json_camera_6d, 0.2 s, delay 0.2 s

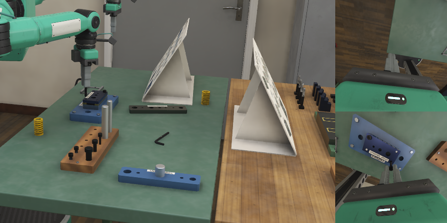R -276 -98 1617, -5 94 33, 49 32 -81, 12. L -249 -376 2202, -5 94 33, -14 32 -94, 0. Base. Camera 582, 5 -94 -34
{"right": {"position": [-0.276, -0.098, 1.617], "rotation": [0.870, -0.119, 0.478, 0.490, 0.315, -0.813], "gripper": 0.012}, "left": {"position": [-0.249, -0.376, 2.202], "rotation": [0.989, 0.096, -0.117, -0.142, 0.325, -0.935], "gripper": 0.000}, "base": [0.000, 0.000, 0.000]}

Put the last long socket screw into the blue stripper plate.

{"right": {"position": [-0.276, -0.093, 1.618], "rotation": [0.872, -0.119, 0.475, 0.487, 0.316, -0.815], "gripper": 0.000}, "left": {"position": [-0.249, -0.376, 2.203], "rotation": [0.989, 0.095, -0.117, -0.142, 0.324, -0.935], "gripper": 0.000}, "base": [0.000, 0.000, 0.000]}
